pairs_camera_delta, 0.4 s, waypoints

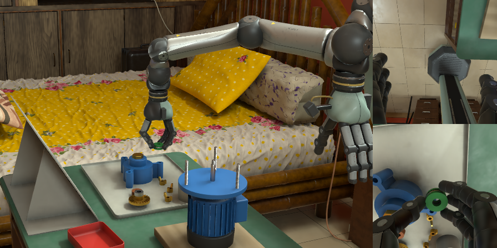R -92 62 1998, -2 95 32, 93 -10 36, 28, tips 0 -21 145, 23 14 146, 0 24 147, -23 14 146. L 305 72 1231, -2 95 31, -37 -30 88, 126, tips 0 76 145, 23 -74 147, 0 -74 147, -23 -74 147. Base. Camera 781, 2 -95 -31

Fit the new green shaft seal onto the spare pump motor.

R: position x=+33 y=-14 z=-114 rotation rx=-0.4 ry=+3.6 rz=+1.1 grip=-15 thumb thumb_x=+0 thumb_y=+2 thumb_z=+0 index index_x=+0 index_y=+2 index_z=+1 middle middle_x=+0 middle_y=-8 middle_z=-2 ring ring_x=+0 ring_y=+3 ring_z=+1 | L: position x=+0 y=+0 z=+0 rotation rx=-0.1 ry=+0.0 rz=+0.0 | base forward=+0 left=+0 turn_left=+0.0
